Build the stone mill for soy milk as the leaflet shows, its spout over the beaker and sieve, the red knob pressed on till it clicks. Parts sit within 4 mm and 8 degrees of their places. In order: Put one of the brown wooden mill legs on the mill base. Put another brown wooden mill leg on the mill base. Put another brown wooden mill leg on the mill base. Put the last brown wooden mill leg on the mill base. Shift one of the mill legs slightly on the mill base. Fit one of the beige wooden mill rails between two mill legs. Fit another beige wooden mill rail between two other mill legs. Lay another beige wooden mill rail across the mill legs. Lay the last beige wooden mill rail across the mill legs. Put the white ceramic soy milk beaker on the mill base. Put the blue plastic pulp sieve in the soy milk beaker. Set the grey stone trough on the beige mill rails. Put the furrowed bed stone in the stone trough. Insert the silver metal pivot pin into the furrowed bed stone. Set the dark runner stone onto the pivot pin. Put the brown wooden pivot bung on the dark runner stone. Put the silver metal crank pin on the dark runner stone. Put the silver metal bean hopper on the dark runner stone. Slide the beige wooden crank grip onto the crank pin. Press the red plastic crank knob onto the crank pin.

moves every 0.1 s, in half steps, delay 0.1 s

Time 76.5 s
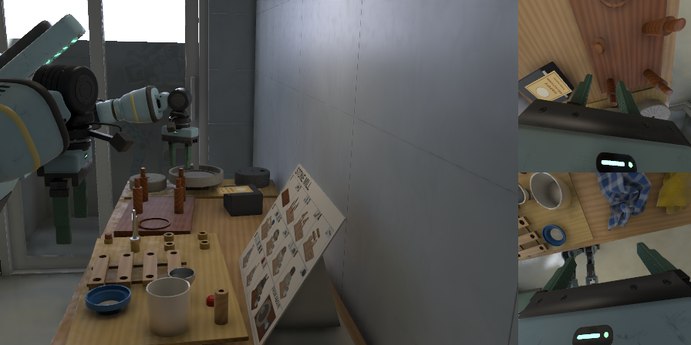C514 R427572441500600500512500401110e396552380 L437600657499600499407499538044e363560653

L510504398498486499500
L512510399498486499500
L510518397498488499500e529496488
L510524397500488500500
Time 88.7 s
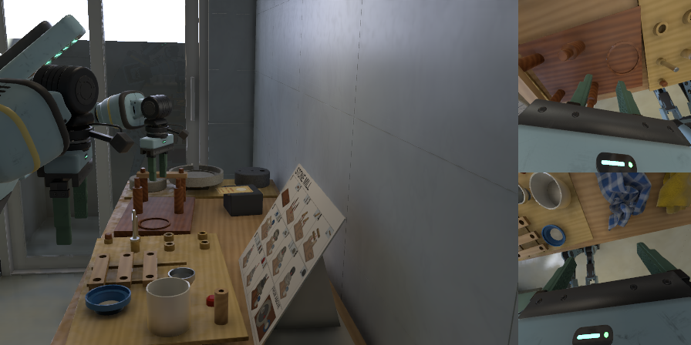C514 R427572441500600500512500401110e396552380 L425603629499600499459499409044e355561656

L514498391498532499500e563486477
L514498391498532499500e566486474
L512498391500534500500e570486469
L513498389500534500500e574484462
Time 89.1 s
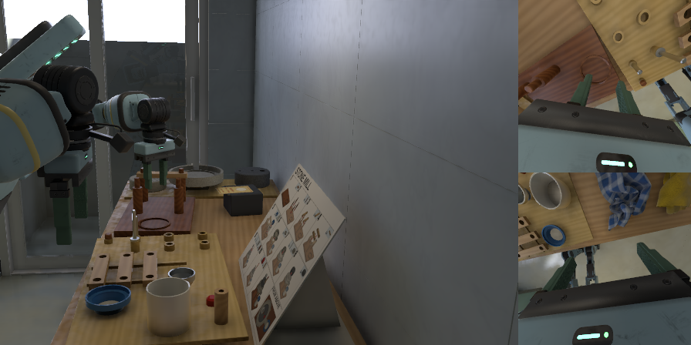C514 R427572441500600500512500401110e396552380 L428602605499600500438500422044e369558651

L514498391500532500500e576484454
L512496397498530499500e571486452
L510498411498526499500e562492454
L510506426498522499500e550494459
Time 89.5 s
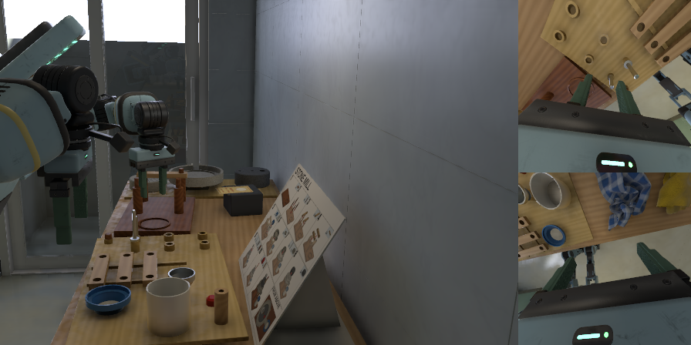C514 R427572441500600500512500401110e396552380 L431601581500600500421500439044e385555641

L509520436500518500500
L509532436500518500500
L508544423498524499500
L510554411498528499500
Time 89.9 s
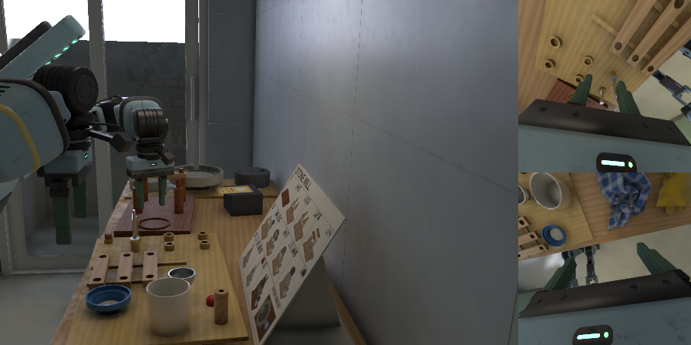C514 R427572441500600500512500401110e396552380 L433605566500600500412500452044e396555632

L511558407500528500500e556520433
L513556410500528500500
L511554416499526498500
L508550433499522498500
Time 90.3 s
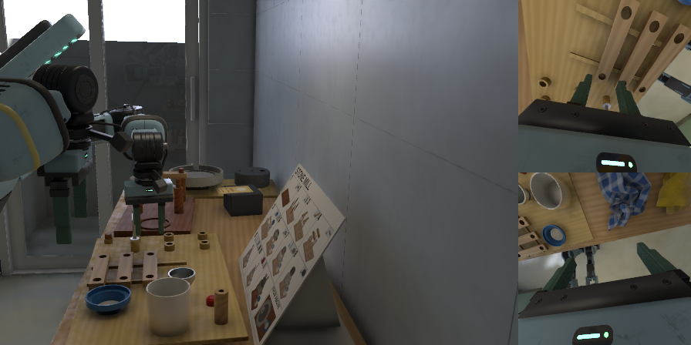C514 R427572441500600500512500401110e396552380 L436617547499600500404500471044e408560618

L505538462
L503526484498504499500
hold
L500504500500500500500
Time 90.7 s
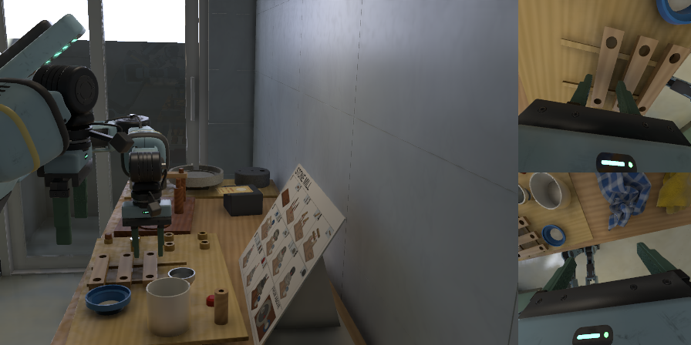C514 R427572441500600500512500401110e396552380 L437626537500600500402500481044e413565609

L500500500
hold
L499502502
L500508506500498500500
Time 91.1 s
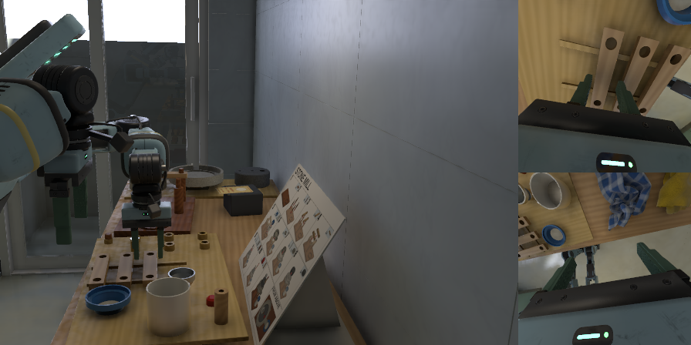C514 R427572441500600500512500401110e396552380 L437626537500600500402500481044e413565609

L502518509
L502532507499498502500
L501538502
L500532500e500510500
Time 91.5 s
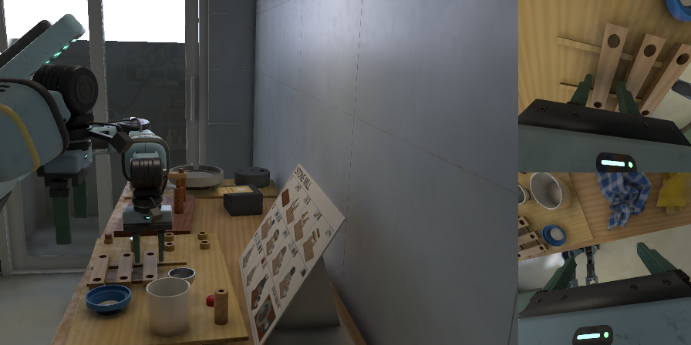C514 R427572441500600500512500401110e396552380 L438630538500600500402500480044e412568610

L500518500
L500508500
hold
hold
